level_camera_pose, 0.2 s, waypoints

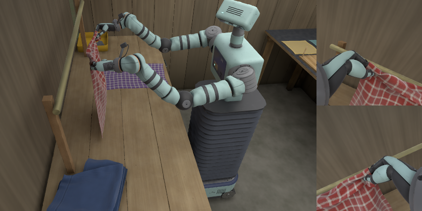R -306 589 1224, -42 35 -84, -90 -6 42, 0, tips 11 35 104, 18 39 104, 3 40 106. L -266 593 955, -64 35 68, 74 6 67, 0, tips 9 -35 104, 18 -37 103, 3 -41 106. Base. Camera 1893, 2 66 75, 100 -4 0
R423647556458535416410494542000t500500500i500500500m500500500 L434648489436535568574506567000t500500500i500500500m500500500 B500500500

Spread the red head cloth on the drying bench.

R417646555454529416412491546000t507537476i496477485m502486491 L427647488432530567571509569000t509462476i496521486m503514491 B500501500
